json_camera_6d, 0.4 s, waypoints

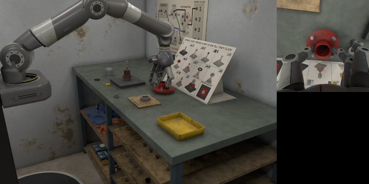R 140 -51 1389, 1 94 34, -46 -30 84, 49, tips 0 -38 175, 30 94 177, 0 35 177, -30 102 174. Base. Camera 484, -1 -94 -35
{"arm": {"position": [0.140, -0.051, 1.389], "rotation": [-0.888, 0.165, -0.430, -0.460, -0.300, 0.836], "gripper": 0.049, "thumb": [0.000, -0.038, 0.175], "index": [0.030, 0.094, 0.177], "middle": [0.000, 0.035, 0.177], "ring": [-0.030, 0.102, 0.174]}, "base": [0.000, 0.000, 0.000]}

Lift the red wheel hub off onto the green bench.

{"arm": {"position": [0.139, -0.051, 1.389], "rotation": [-0.889, 0.165, -0.428, -0.458, -0.304, 0.835], "gripper": 0.021, "thumb": [0.000, -0.041, 0.181], "index": [0.030, 0.109, 0.169], "middle": [0.000, 0.025, 0.180], "ring": [-0.030, 0.110, 0.170]}, "base": [0.000, 0.000, 0.000]}
